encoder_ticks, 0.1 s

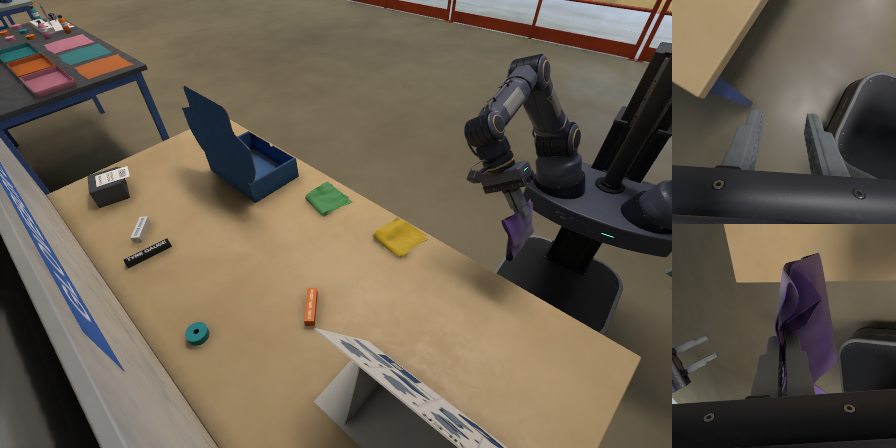R joints 2 33 5 60 17 81 7, 578 -144 1022, 9 64 -76, -11 -76 -65, 3. L joints 12 18 13 92 2 61 -71, 497 195 940, 17 -43 -89, -93 -37 0, 36. Torso joints 388. Base. Camera 1358 -26 1675, -52 -49 -70, -64 76 -6
2068,2423,2102,2730,2243,2972,2132,3,2185,2253,2191,3091,2076,2740,1237,36,388,0,0,2048

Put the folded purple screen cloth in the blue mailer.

2071,2431,2107,2718,2242,2991,2116,0,2185,2253,2191,3091,2076,2740,1237,36,388,0,0,2048
